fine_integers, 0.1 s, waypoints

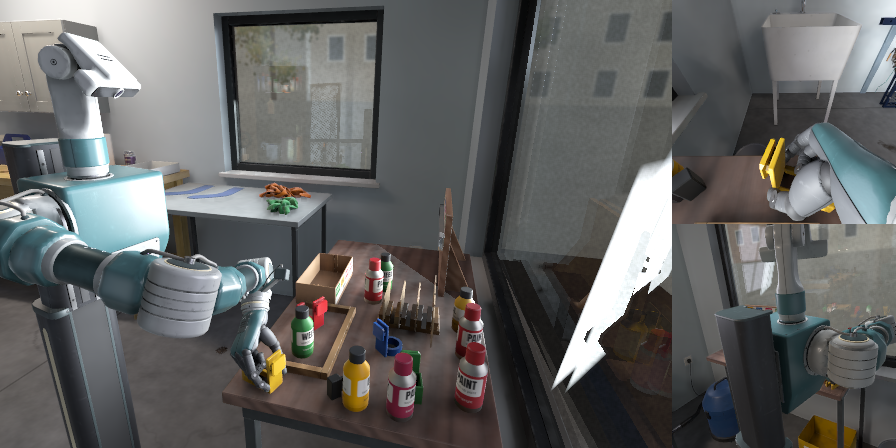R 405 87 27, 58 3 -81, -7 -99 -9, 21, tips 15 22 124, 15 72 125, 6 43 70, -10 40 63, -21 40 56. Base. Camera 806 -418 560, -44 84 -31, 88 47 2
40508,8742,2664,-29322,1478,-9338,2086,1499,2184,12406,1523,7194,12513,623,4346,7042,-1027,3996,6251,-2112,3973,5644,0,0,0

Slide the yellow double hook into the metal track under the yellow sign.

40594,8113,6902,-29319,1593,-9377,646,1598,3606,12131,1678,5790,12235,626,4350,6452,-1015,4110,5689,-2152,4107,5236,0,0,0
